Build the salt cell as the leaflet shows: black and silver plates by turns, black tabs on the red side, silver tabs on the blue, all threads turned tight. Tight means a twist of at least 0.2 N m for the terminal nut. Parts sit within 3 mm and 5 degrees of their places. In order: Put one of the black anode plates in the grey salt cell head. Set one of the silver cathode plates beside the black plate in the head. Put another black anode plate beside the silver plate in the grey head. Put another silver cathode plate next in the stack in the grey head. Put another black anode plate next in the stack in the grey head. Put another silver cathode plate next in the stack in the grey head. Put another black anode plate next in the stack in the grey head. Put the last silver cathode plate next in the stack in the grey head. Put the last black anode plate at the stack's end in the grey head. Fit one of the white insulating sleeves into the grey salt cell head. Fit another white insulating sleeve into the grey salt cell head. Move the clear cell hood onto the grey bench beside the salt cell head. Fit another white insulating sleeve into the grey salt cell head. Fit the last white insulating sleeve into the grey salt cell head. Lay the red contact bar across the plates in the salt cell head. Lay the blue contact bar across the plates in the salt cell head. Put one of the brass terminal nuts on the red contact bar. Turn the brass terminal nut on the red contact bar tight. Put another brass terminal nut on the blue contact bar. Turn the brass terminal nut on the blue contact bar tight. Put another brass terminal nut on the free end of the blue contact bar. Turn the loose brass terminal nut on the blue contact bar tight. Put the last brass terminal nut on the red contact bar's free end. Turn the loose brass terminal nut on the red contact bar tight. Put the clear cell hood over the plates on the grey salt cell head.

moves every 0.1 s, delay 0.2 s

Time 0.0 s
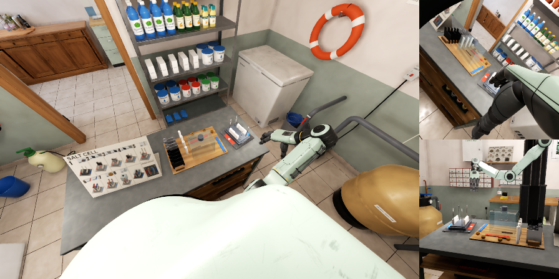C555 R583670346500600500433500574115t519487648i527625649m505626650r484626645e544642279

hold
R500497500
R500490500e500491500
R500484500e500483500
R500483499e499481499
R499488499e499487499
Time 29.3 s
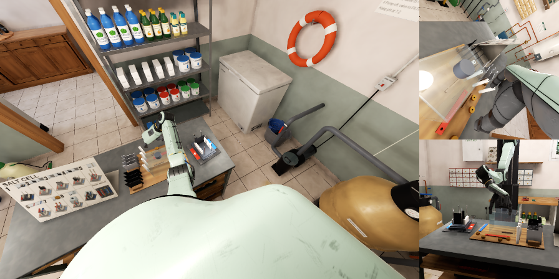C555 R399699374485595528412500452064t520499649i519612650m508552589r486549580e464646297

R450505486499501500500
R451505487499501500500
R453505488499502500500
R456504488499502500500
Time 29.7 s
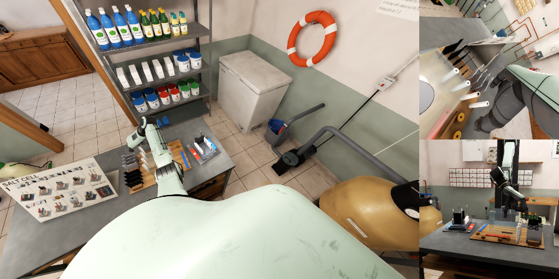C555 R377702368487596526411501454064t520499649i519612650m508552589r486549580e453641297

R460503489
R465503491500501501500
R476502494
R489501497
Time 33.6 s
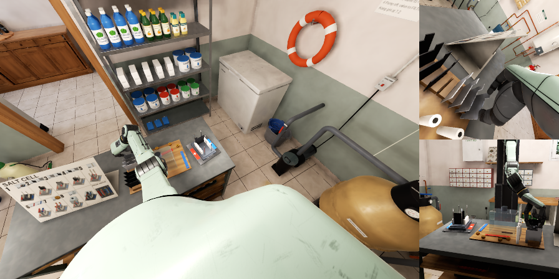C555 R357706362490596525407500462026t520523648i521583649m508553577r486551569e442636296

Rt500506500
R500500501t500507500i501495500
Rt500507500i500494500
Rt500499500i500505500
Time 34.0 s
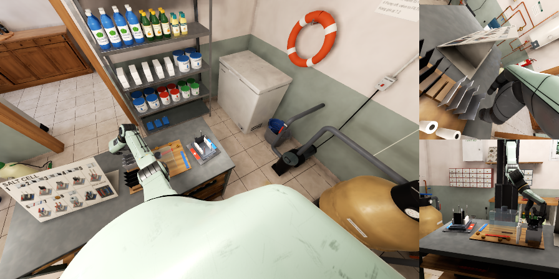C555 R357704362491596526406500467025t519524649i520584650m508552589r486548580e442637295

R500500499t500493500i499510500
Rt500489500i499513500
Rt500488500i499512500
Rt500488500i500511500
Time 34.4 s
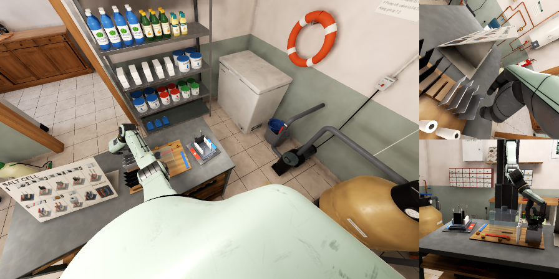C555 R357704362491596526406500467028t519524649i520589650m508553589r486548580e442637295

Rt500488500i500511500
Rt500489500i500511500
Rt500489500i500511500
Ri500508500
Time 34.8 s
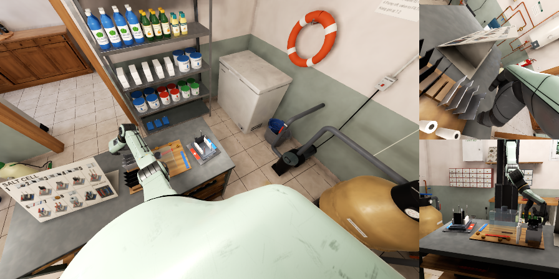C555 R357704362491596526406500467046t519511649i519601650m508553589r486548580e442637295

Rt500495499
hold
hold
hold
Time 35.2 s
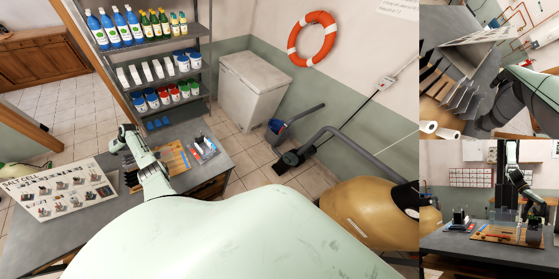C555 R357704362491596526406500467063t519500649i519612650m508553589r486548580e442637295

hold
R500504502505496502500t500503500i500499499
R501508503509492504500i500501500
R501512503509493504500t500507501i500497501m500500498r500500498
R500513503507495503500t500501500i500498500m500500501r501500500
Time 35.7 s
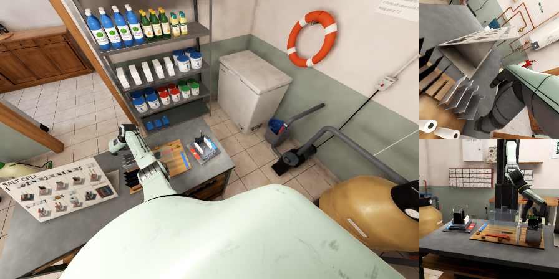C555 R357705362489595528407500464063t519500648i519612650m508553589r486548580e443638295

R501518502504497501500m500500501r500500501
R500520501t500498500r500500501
R500518500
R500513500
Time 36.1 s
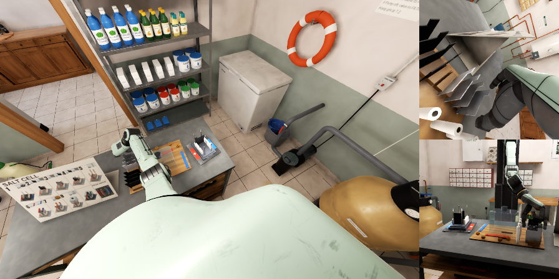C555 R357711364483591537410500457058t519504649i519609650m508553589r487548580e444639294

R500507500
hold
hold
Rt500501500i500498500
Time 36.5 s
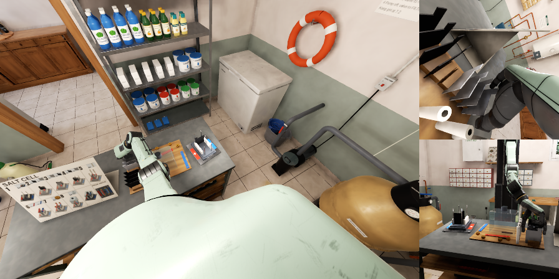C555 R357717364483591537410500457059t519503649i519610650m508553590r487548580e443637296

Rt500505500i500495500
Ri500495500
Rt500505500i500495500
Rt500504500i500495500
Rt500504500i500499500
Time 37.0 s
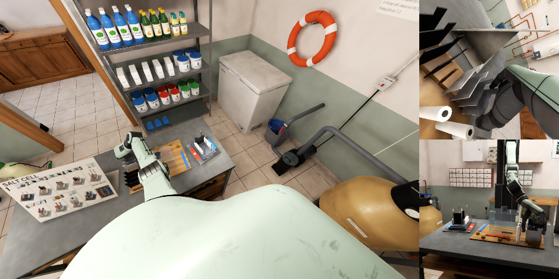C555 R357717364483591537410500457052t520507649i519605650m508553590r487548580e443637296

Rt500503500i500497500m500500499r500500499
Rt500504500i501496500m500500496r500500497
Rt500504500i501494500r500500496
Rm500500496
Rt500505500m500500496r500500496
Rm500500496
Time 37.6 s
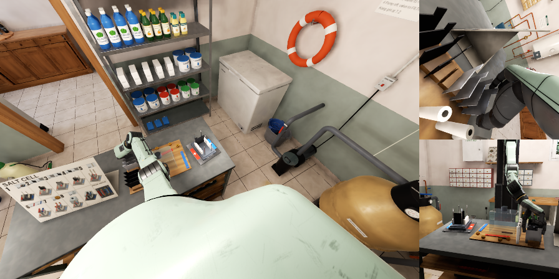C555 R357717364483591537410500457051t520508649i520604650m508553586r487548576e443637296

hold
R500499500m500500498r500501498
R500495500
R500490500
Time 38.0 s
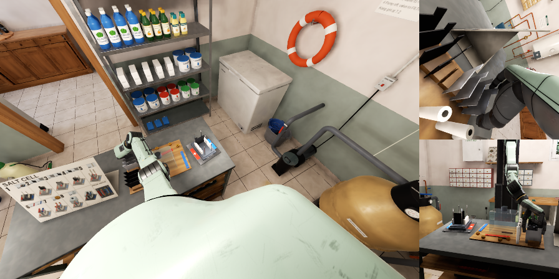C555 R357717364483591537410500457051t520508649i520604650m508553582r487549573e443637296

R501484500
R500480500500501500500
R499475500500507500500
R499473499500513500500
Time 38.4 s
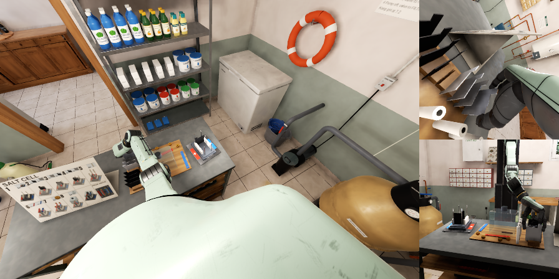C555 R357710364483591537410500457051t520508649i520604650m508553581r487549572e444640294

R499470499500516500500
R499470499500517500500
R500480500500512500500
hold
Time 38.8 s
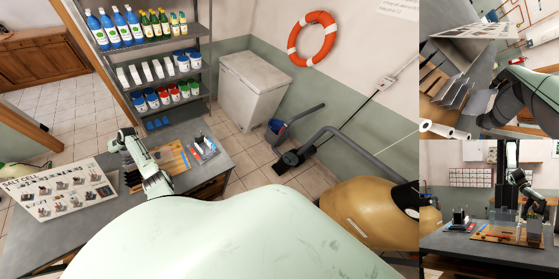C555 R357697364491591540402500479051t520508649i520604650m508553581r487549572e446646287

hold
hold
R503487501500508500500
R507473501500516500500
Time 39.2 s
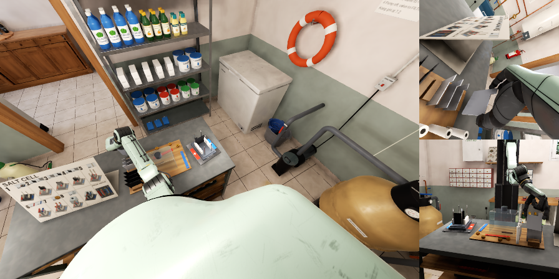C555 R357696364493591540402500483051t520508649i520604650m508553581r487549572e446646286

R512470502500518500500
R516474503500518500500
R521479505500518500500
R524483507500519500500
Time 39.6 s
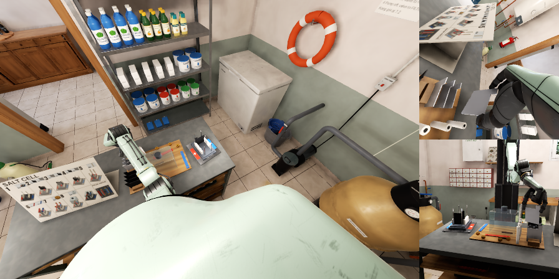C555 R362686365502591540400500505051t520508649i520604650m508553581r487549572e447648283

R527488507500519499500
R528492506500518499500
R529495507500518499500
R530497508500519499500
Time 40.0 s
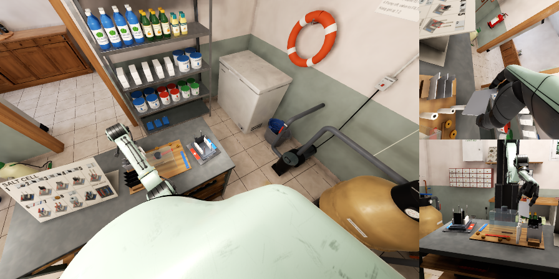C555 R375678368514592538407499536051t520508649i520604650m508553581r487549572e451652279

R530498508501519499500
R530499508501519499500
R531499508500519499500
R531499508500518499500
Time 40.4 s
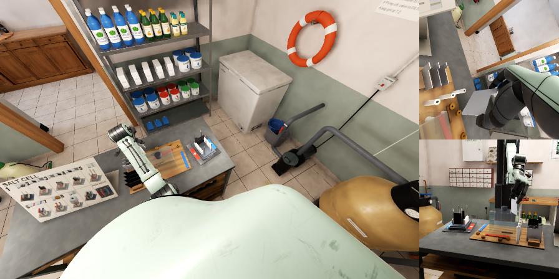C555 R388678371524592532421499561051t520508649i520604650m508553581r487549572e454654277

R530499508500518499500
R530499508500519499500
R531499508500519499500
R531499508500518499500
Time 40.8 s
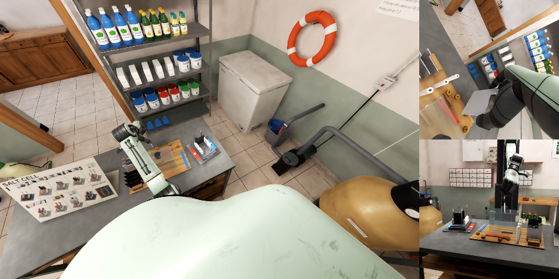C555 R402677374532592524442499581051t520508649i520604650m508553581r487549572e455655277

R531499508500518499500
R530499509500519499500t501505500i499494500m500500499r500501499
R530499509500519499500
R531498508500518499500
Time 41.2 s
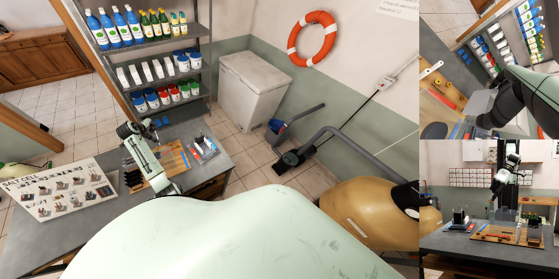C555 R416677377538592514467499594051t520508649i520603650m508553581r487550572e456655279

R531498508500518500500
R531498508500519500500
R531499508499518499500
R531499509499518499500
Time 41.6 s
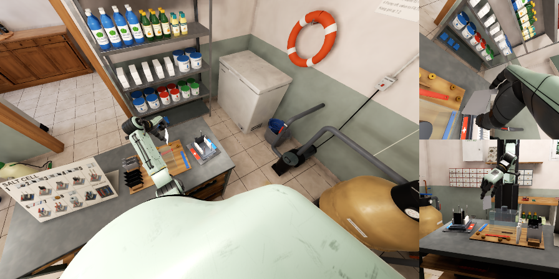C555 R430676381540592502495500600051t520508649i518603650m508553580r487550571e457653283

R530498509500519499500
R531498508500518499500
R531498508500518499500
R532498508500518500500
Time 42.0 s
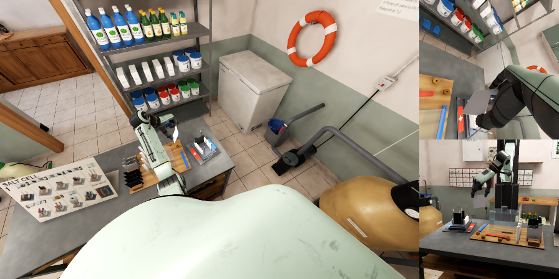C555 R442676383539592492520500598051t520508649i518603650m508553580r487550571e458651287

R531498508500518500500
R531498508500518499500t499505500i502495500
R531498508500518499500
R532499508500518500500
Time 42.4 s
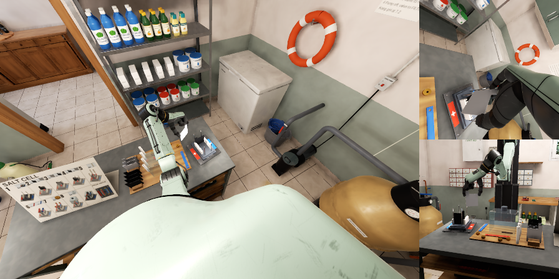C555 R456675387535592481547500588051t520508649i519603650m508553580r487550571e460647294

R532500508500518500500
R531502508500518499500
R530509508500517499500
R527518508500514500500
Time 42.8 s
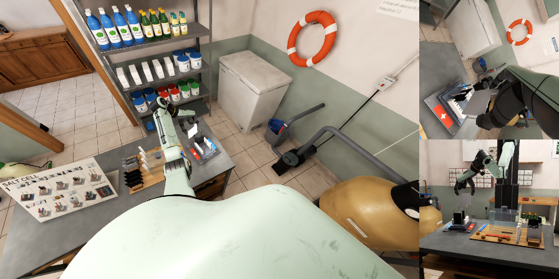C555 R472675390528591470572500569051t520508649i520603650m508553580r487550571e464640304

R518529507500507500500
R508537506501502500500
R502538503
R498532502
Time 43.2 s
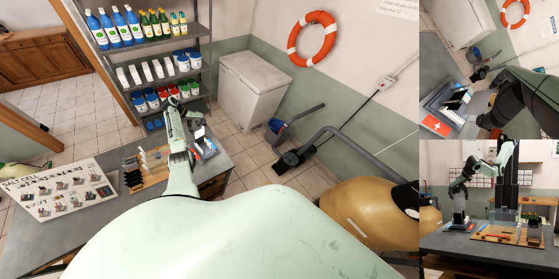C555 R480688393523591466581501558051t520508649i520603650m508553580r487550571e467636309

R498518501
R499505501
hold
hold
